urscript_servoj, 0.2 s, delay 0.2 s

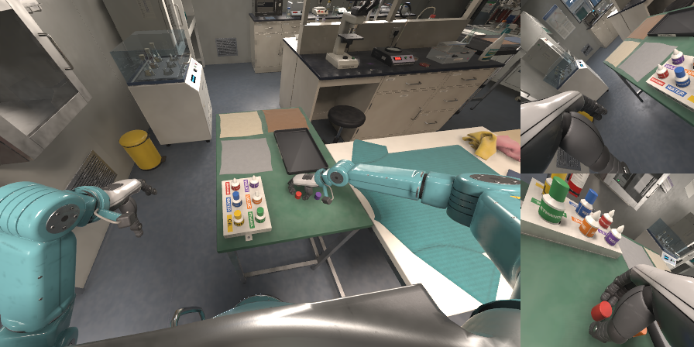R joints 60 49 -89 84 77 -27 -13, 493 -223 819, 0 0 -100, 69 73 0, 37, tips 15 21 125, 21 72 126, 4 73 125. L joints 13 26 -3 144 22 -110 24, 379 254 1020, 0 0 -100, -100 0 0, 96, tips 15 12 123, 21 -106 124, 4 -106 125. Torso joints 374. Base. Head -8 50. Camera 123 -11 1426, 64 -9 -77, -14 -99 0
servoj([1.0413, 0.8488, -1.5474, 1.4680, 1.3393, -0.4713, -0.2191]) # right
rq_move(157) # right
set_thumb([0.015, 0.021, 0.125]) # right
set_index([0.021, 0.072, 0.126]) # right
set_middle([0.004, 0.073, 0.125]) # right
servoj([0.2199, 0.4476, -0.0606, 2.5112, 0.3804, -1.9178, 0.4182]) # left
rq_move(0) # left
set_thumb([0.015, 0.012, 0.123]) # left
set_index([0.021, -0.106, 0.124]) # left
set_middle([0.004, -0.106, 0.125]) # left
set_torso([0.374])
set_base([0.000, 0.000, 0.0000])
set_head([-0.1388, 0.8720])

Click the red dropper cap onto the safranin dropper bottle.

rq_move(194) # right
set_thumb([0.015, 0.027, 0.125]) # right
set_index([0.021, 0.063, 0.126]) # right
set_middle([0.004, 0.065, 0.125]) # right
set_head([-0.1412, 0.8718])
